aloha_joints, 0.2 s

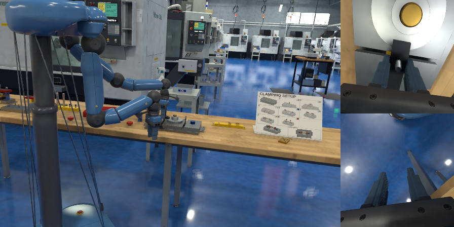R joints 10 -5 119 0 -114 -10, 387 -272 59, 0 0 -100, 0 100 0, 38. L joints -19 44 49 0 -93 154, 644 23 67, 0 0 -100, -71 -71 0, 30. Torso joints 746. Base. Camera -357 -1526 600, 54 80 -27, 83 -55 5
[-0.329, 0.764, 0.850, 0.000, -1.619, 2.686, 0.32, 0.182, -0.084, 2.080, -0.001, -1.993, -0.180, 0.41, 0.746, 0.000, 0.000, 0.000]

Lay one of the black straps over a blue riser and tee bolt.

[-0.328, 0.767, 0.844, 0.001, -1.616, 2.685, 0.53, 0.182, -0.084, 2.080, -0.001, -1.993, -0.180, 0.41, 0.746, 0.000, 0.000, 0.000]
